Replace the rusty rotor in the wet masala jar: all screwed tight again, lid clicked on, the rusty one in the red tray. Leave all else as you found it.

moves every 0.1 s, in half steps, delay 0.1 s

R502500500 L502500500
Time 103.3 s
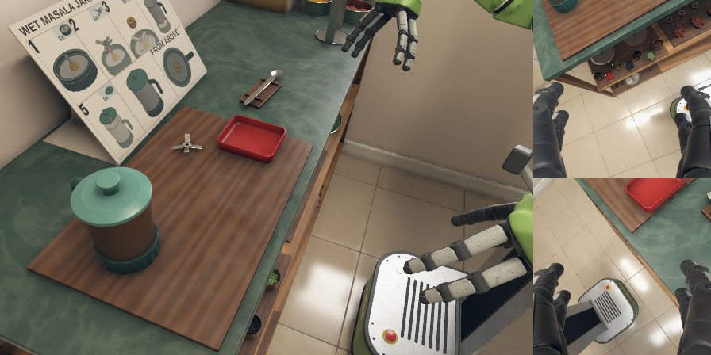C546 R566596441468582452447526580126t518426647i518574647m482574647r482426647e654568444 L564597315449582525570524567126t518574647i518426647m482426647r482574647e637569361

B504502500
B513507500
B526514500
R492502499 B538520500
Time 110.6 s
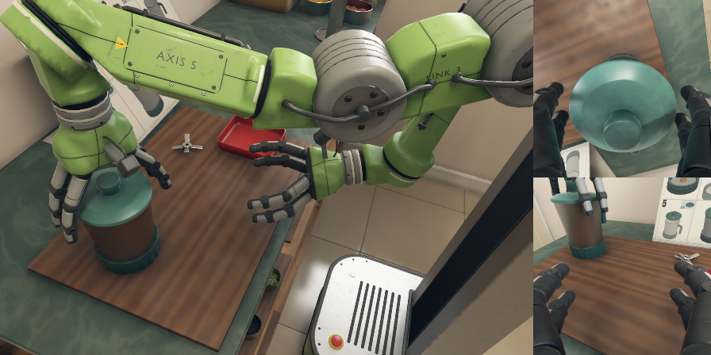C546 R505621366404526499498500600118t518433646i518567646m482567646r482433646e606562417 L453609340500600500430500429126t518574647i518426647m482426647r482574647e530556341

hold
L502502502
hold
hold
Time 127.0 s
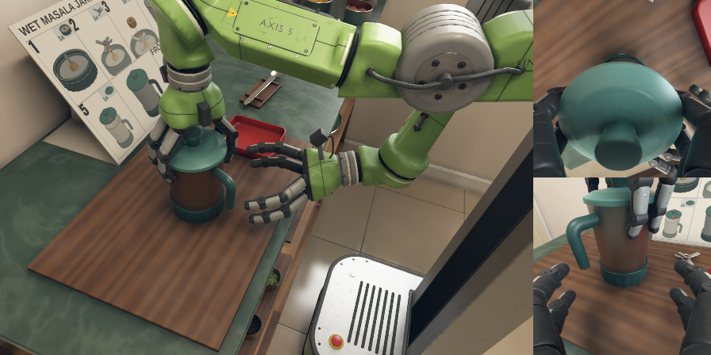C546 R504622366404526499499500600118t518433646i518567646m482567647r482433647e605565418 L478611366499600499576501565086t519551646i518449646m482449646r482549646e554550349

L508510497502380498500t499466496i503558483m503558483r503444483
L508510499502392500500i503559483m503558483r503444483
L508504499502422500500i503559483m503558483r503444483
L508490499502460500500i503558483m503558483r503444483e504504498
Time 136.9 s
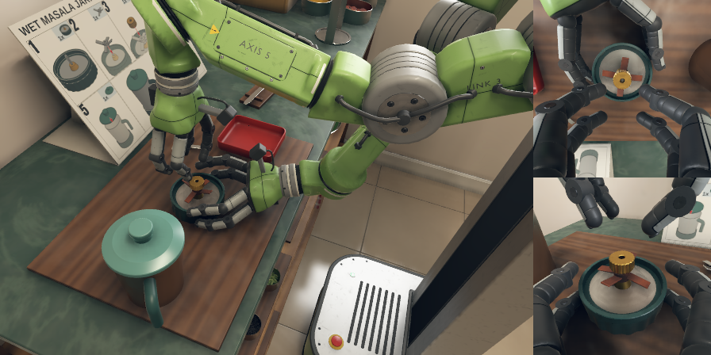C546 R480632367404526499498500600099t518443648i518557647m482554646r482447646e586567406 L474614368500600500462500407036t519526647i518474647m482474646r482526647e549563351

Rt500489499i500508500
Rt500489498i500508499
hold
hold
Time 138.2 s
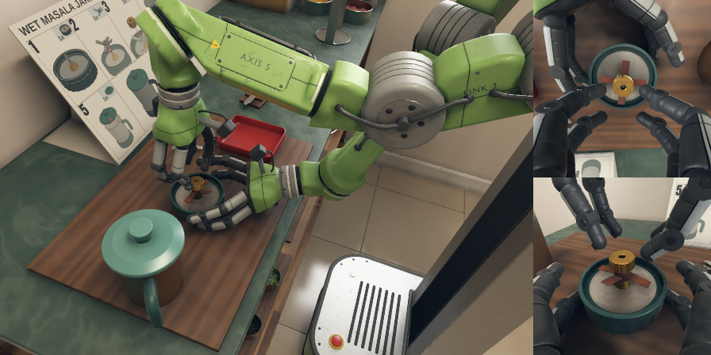C546 R480632366403526499499500600126t519427646i518569647m482554646r482447646e586568406 L474620369500600500457500410036t519526647i518474647m482474646r482526647e548566351

L500514500500504502500
L500506500
hold
hold
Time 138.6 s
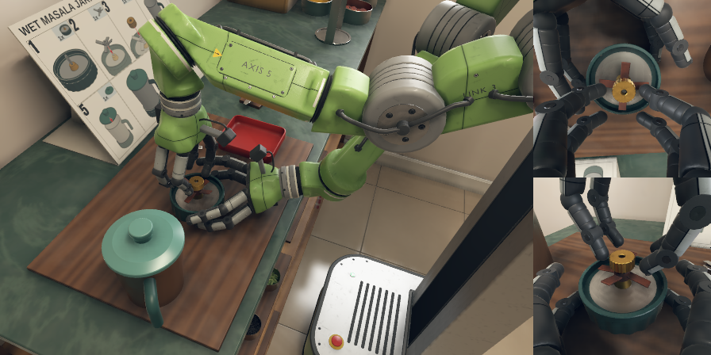C546 R480632366403525499499500600126t519427646i518569647m482554646r482447646e586568406 L474623369499600500455500411036t519526647i518474647m482474646r482526647e549567351

hold
hold
L498500498
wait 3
L500502500t500495500i500505500m500504500r500495500
hold
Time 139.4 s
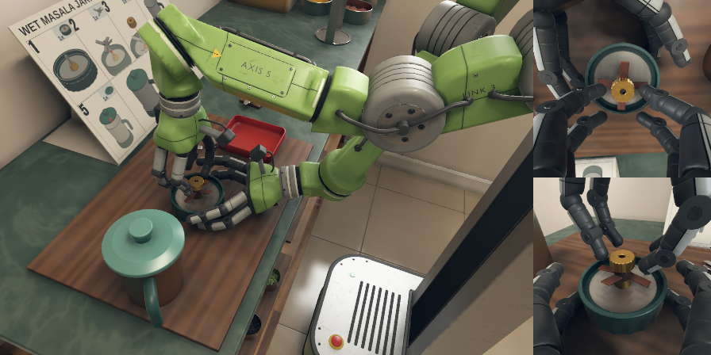C546 R480632366403525499499500600126t519427646i518569647m482554646r482447646e586568406 L474623368499600500455500411036t519526647i518474647m482474646r482526647e549567351

L500502498500502500500t500495500i500505500m500504500r500495500
Lt500495500i500505500m500504500r500494500
L500500500500502500500t500495500i500505500m500504500r500495500
Lt500498500i500501500m500504500r500494500
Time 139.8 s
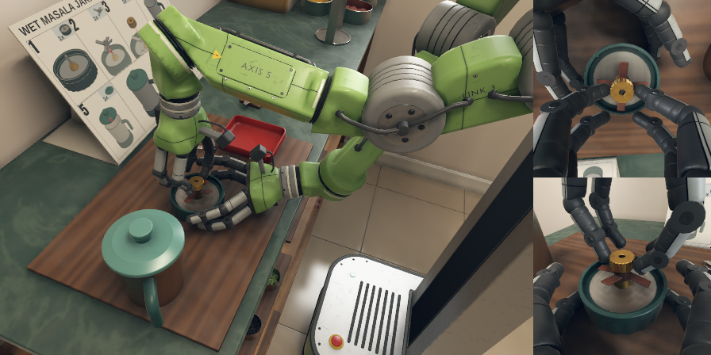C546 R480632366403525499499500600126t519427646i518569647m482554646r482447646e586568406 L474624368499600500454500411025t519520647i518479647m482479646r482520647e549567351

Lt500500499m500504501r500494500
Lt500500499i500500499m500504500r500494499
Lm500505500r500494499
Lm500506500r500495500
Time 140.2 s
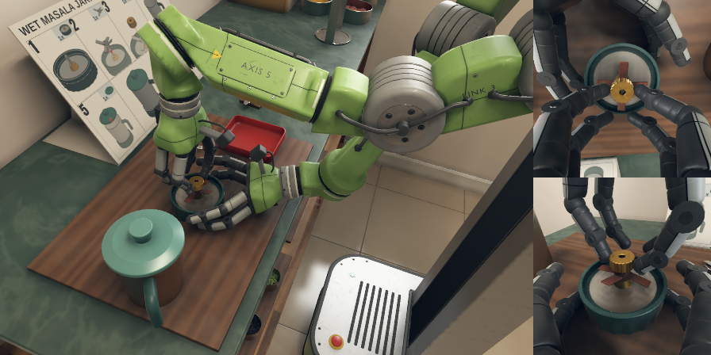C546 R480632366403525499499500600126t519427646i518569647m482554646r482447646e586568406 L474624368499600500454500411025t519520647i518479647m482483647r482514647e549567351

Lm500505500r500496500
Lm500505500r500496500
Lm500506500r500495500
hold
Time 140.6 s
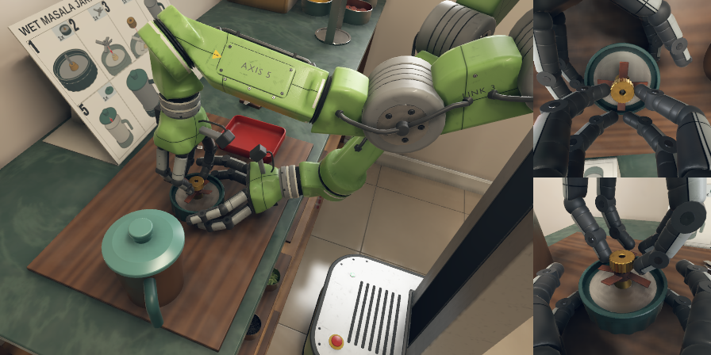C546 R480632366403525499499500600126t519427646i518569647m482554646r482447646e586568406 L474624368499600500454500411026t519521647i518479647m482489647r482508646e549567351

Lm500506500r500497500
Lt500489497i500516495m500515493r500486493
L500500498500494500500t500478491i500531486m500529482r500472482
L498500498500486500500t500470484i500541476m500538470r500462470
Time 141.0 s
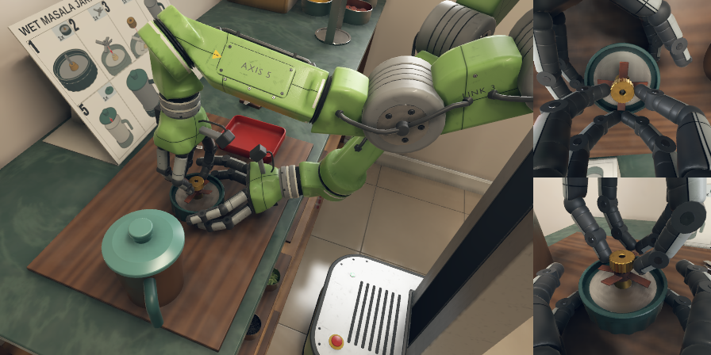C546 R480632366403525499499500600126t519427646i518569647m482554646r482447646e586568406 L474624368499600500454500411024t519520646i518480646m482493647r482506647e549567351

L498500496500476500500r500463471
L497498494500468500500t500471485i500541476m500537472r500462472
L497498494500458500500
L499498492500448500500
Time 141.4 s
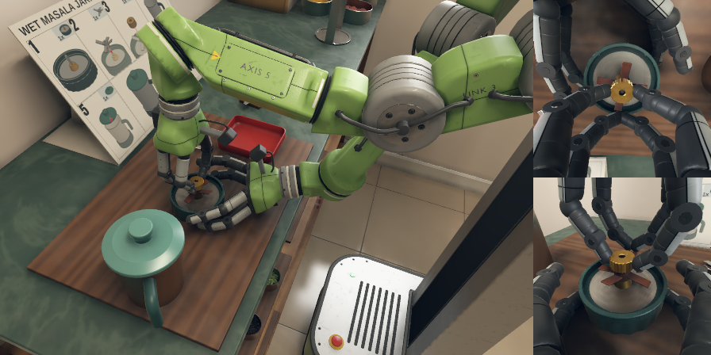C546 R480632366403525499499500600126t519427646i518569647m482554646r482447646e586568406 L474624368499600500468500405019t519517645i518482646m482495646r482504645e549567351

L501498490502436500500
L501498488502428500500
L501500488500426500500
L501500490500434500500
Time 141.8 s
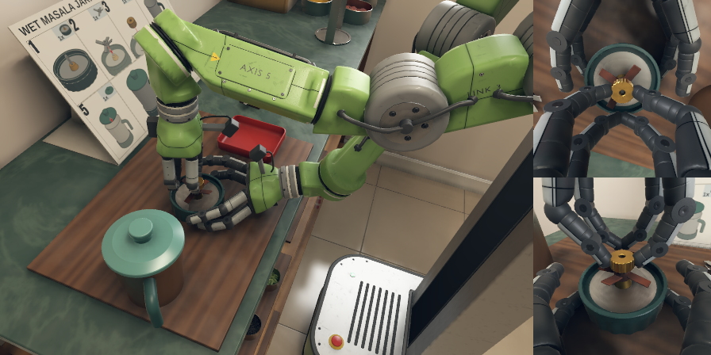C546 R480632366403525498498500600126t519427646i518569647m482554646r482447646e586568406 L473624366499600500510500401018t518517645i518483646m482495646r482504645e549565350

L501498494500458500500
L502500498500482498500
hold
hold
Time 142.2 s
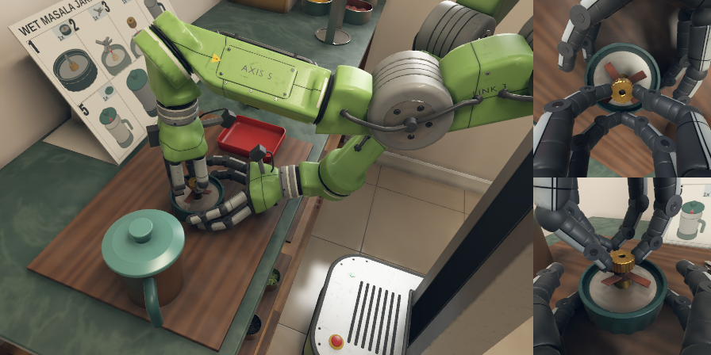C546 R480632366403525498498500600126t519427646i518569647m482554646r482447646e586568406 L474624364500600500541500409018t518517645i518483646m482495646r482504645e549565349

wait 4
L502500502
hold
hold
L504500498500468500500
L507500493500434500500
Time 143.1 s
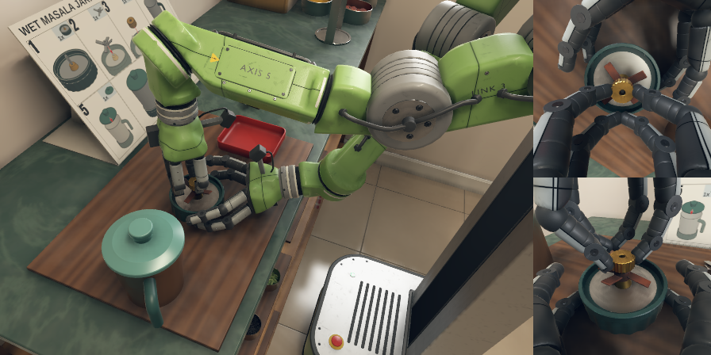C546 R480632366403525498498500600126t519427646i518569647m482554646r482447646e586568406 L474624364500600500542500409018t519517646i518483646m482495646r482504645e549564349

R504514504 L511500491500406500500
L513500490500392500500
L517502494500386500500
L518502496500384500500
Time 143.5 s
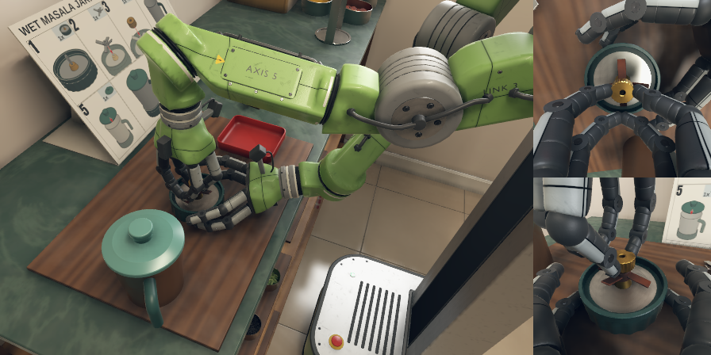C546 R480632366403525498498500600126t519427646i518569647m482555646r482447646e586568406 L476624362500600500589500455018t519517645i518483646m482495646r482504645e551563349

L518500500500384500500
L519500504500384500500e518494498
L517502508500384500500e518496498
L515500510502384500500e516494500
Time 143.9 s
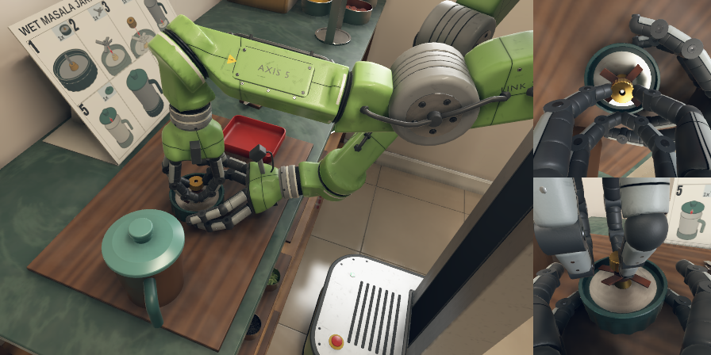C546 R480632366403525498498500600126t519427646i518569647m482554646r482447646e586568406 L479624362500600500594500533018t519517645i518483646m482495646r482504645e555561348

Re502506502 L513500513502384500500
L512500515500384500500
L508500517500386500500
L504500518500388500500
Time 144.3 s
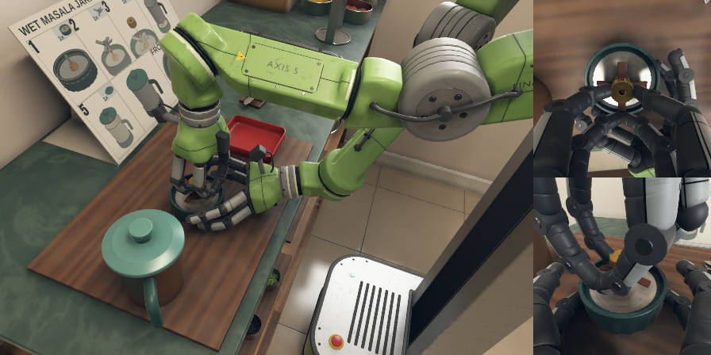C546 R480632366403525498498500600126t519427646i518569647m482554646r482447646e586568406 L482624365500600500540500592018t519517645i518483646m482495646r482504645e557559348

L502500516500398500500
L500500514500416500500
L499500508500450500500
hold
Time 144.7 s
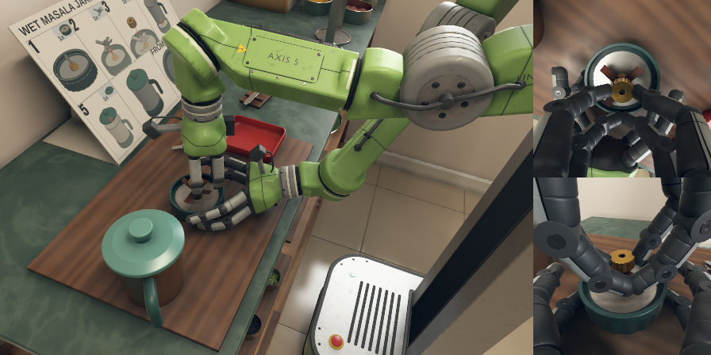C546 R480632366403525498498500600126t519427646i518569647m482554646r482447646e586568406 L482624368500600500475500597018t519517645i518483646m482495646r482504645e557556349

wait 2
Lt500485494i500522491m500521488r500479488
Lt500499500i500501500m500501500r500499500
L500498500t500501500i500499500m500499500r500501500
Lt500502500i500499500m500499500r500501500
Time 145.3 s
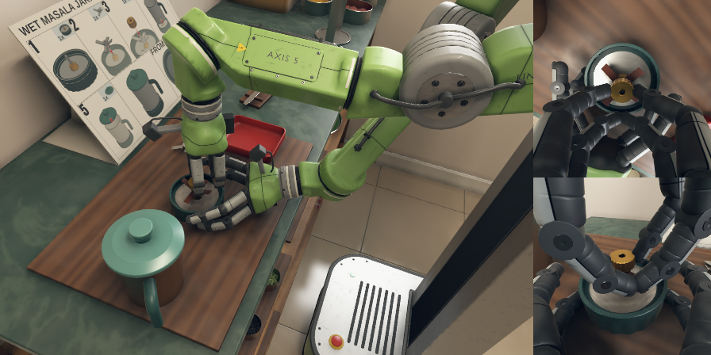C546 R480632366403525498498500600126t519427646i518569647m482554646r482447646e586568406 L482624368500600500472500596021t519518646i518481646m482494646r482505646e557556349

Lt500502499i500499499m500499499r500501499
L502500500500504500500t500502499i500499499m500498499r500502499
L502500496500534500500t500507500i500493500m500489500r500511500
L501500490500568500500t500507501i500493501m500485501r500516501
L498500484500598500500t500504501m500486501
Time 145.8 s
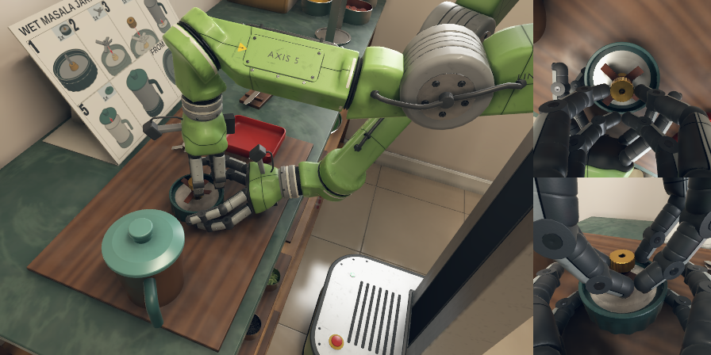C546 R480632366403525499498500600126t519427646i518569647m482554646r482447646e586568406 L482624367500600500481500598027t519522645i518478646m482490646r482509645e557556349

Re498500498 L496500482500614500500t500500501i500499501r500509501e499520494
Re498498498 L492500483500622500500t500498500i500502500r500504500e496522496
L490500485500622500500i500503500
L487500487500624500500
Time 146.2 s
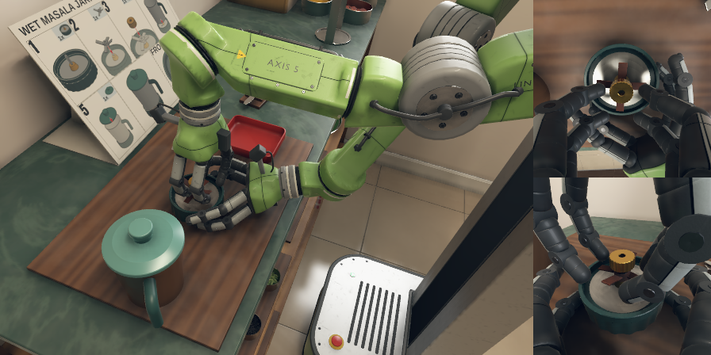C546 R480632366403525498498500600126t519427646i518569647m482554646r482447646e586568406 L482624364500600500554500584035t519525646i518474647m482477647r482523647e557559348

L485498492500624500500
L483500496500624500500
L482500498500624500500
L480500502498624500500
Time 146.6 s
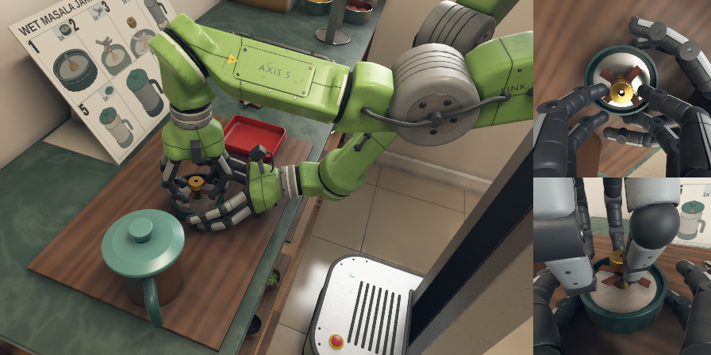C546 R480632366403525498498500600126t519427646i518569647m482554646r482447646e586568406 L479623362500600500599500513032t519524646i518476647m482476647r482524646e554561348

L483498506500624500500
L485500512500624500500
L487500513500624500500
L492500517500624502500
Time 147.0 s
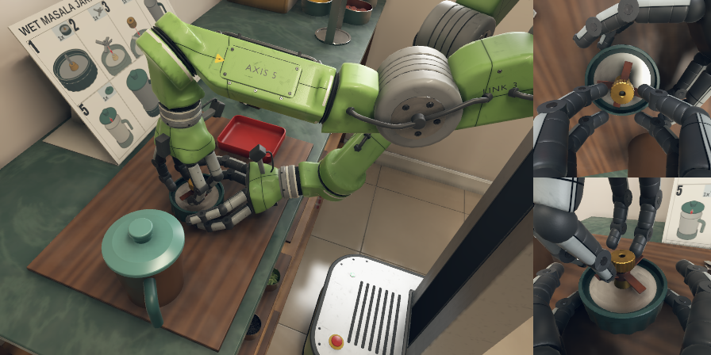C546 R480632366403525498498500600126t519427646i518569647m482554646r482447646e586568406 L475624363500600500573500432032t519524646i518476647m482476647r482524646e550563349

L494498517500624502500
L498500518500624500500
L502500518500624500500
L508500517500624500500
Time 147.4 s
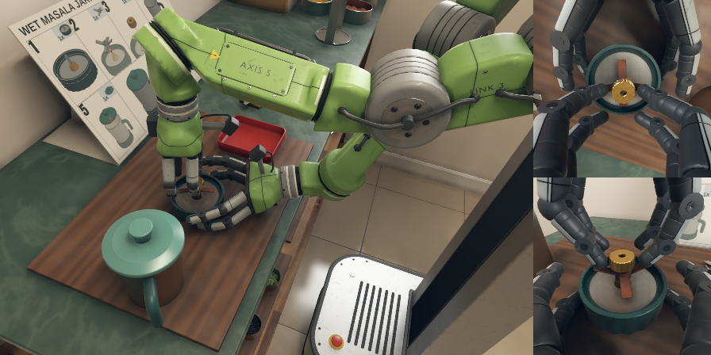C546 R480632366403525499498500600126t519427646i518569647m482554646r482447646e586568406 L473623367500600500494500400032t519524646i518476647m482476647r482524646e549565350

L510500517500624500500
L513500513498624500500
L517500510500624500500
L519500506500622500500
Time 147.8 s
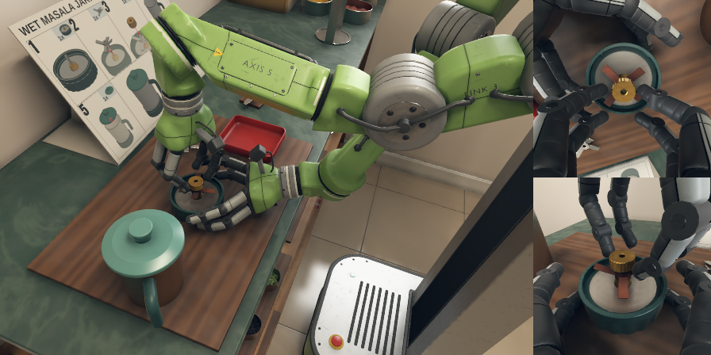C546 R480632366403525498498500600126t519427646i518569647m482554646r482447646e586568406 L475623370500600500419500441032t519524646i518476647m482476647r482524646e550567351

L518500502500622500500
L518500498500624500500
L518500496500622500500
L515500492500610500500
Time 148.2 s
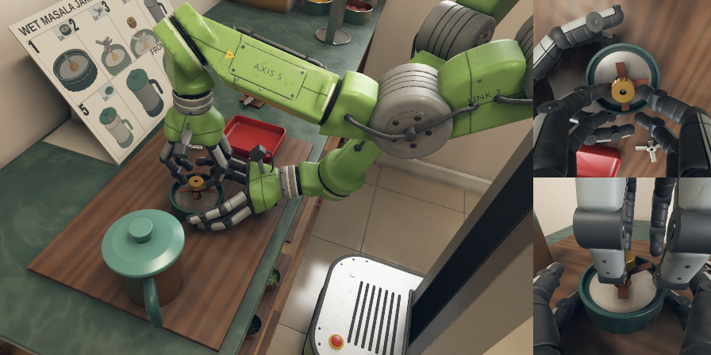C546 R480632366403525498498500600126t519427646i518569647m482554646r482447646e586568406 L479623371500600500403500524032t519524646i518476647m482476647r482524646e553570351

L513502490500590500500
L507500493500554500500
hold
hold
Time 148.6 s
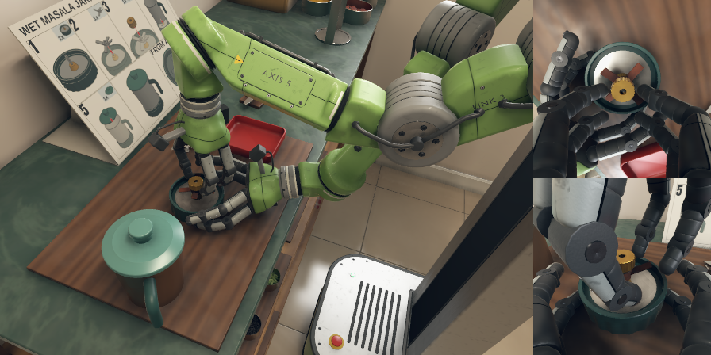C546 R480632366403525498498500600126t519427646i518569647m482554646r482447646e586568406 L482624369500600500435500576032t519524646i518476647m482476647r482524646e555572350

hold
L498502500500500500500t500496501i500505500m500506500r500495500
hold
L498502500t500496500i500505500
L498500500500494500500t500494500i500501500m500505500r500495500
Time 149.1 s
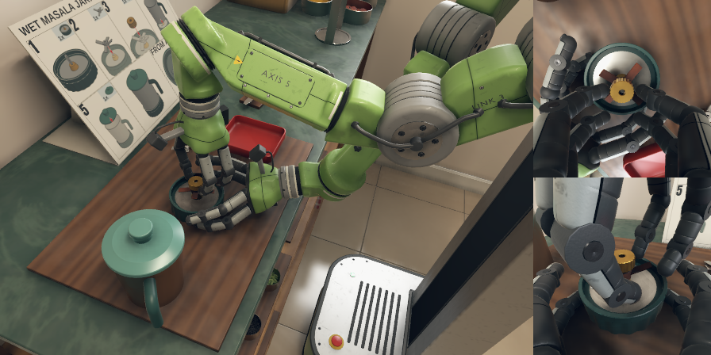C546 R480632366403525498498500600126t519427646i518569647m482554646r482447646e586568406 L481624369500600500437500577027t519521647i518479647m482480647r482521646e555572350

L496500504500466500500t500490497i500514495m500513495r500488496
L493500507500432500500t500473487i500539479m500537479r500464480
L489502507500402500500t500461473i500555456m500550458r500451459
L485502506500386500500t500462475i500552460m500538468r500462468
